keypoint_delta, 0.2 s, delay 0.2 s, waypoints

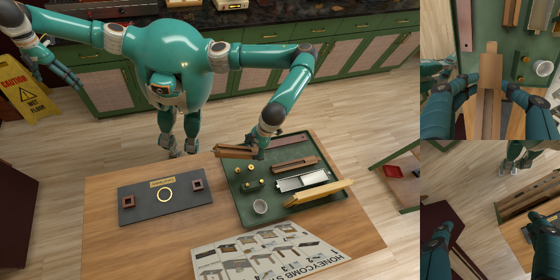R -511 535 557, 0 100 0, 98 0 -19, 126, tips 0 -75 146, 12 74 147, -12 74 147. L 211 712 393, -5 100 -1, 26 0 -96, 33, tips 0 25 145, 12 -26 146, -12 -26 147. Base. Camera 1742, 5 85 53, 100 -6 0

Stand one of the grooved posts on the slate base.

R501501501500500499500500499i500500500m500500500 L456500482466496507474497478t500469486i500526491m500526491 B500500500
